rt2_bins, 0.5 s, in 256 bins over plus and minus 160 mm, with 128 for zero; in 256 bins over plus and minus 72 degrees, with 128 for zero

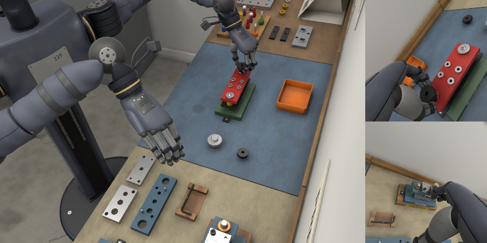R 573 36 312, 0 0 -100, 100 0 0, 96, tips 15 -12 123, 21 106 124, 4 106 125, -13 107 122, -28 104 102. L 391 534 116, 0 0 -100, -100 7 0, 31, tips 14 -24 124, 24 -69 125, 6 -71 125, -10 -41 57, -22 -41 52. Camera 1002 -217 915, -54 40 -74, 68 73 -10

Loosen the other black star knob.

0 128 128 128 128 128 128 0 128 128 128 128 128 128 128 128 128 128 128 128 128 128 128 128 129 128 128 128 213 215 130 118 124 128 133 127 127 133 126 128 127 128 128 127 127
